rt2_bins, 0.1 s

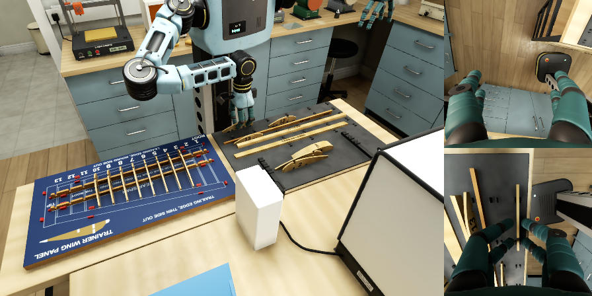R 296 -146 892, 0 0 -100, -98 19 0, 11, tips 19 -14 131, 19 13 131, -19 14 131, -19 -14 131. L 303 506 1110, 0 0 -100, 0 -100 0, 112, tips 19 66 131, 19 -66 131, -19 -66 131, -19 66 131. Base. Camera 946 -637 1482, -64 40 -66, 55 83 -3

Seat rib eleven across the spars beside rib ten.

0 128 128 128 128 128 128 255 128 128 128 128 128 128 128 128 128 128 128 128 128 128 128 128 128 128 0 128 128 128 128 128 128 128 128 128 128 128 128 128 128 128
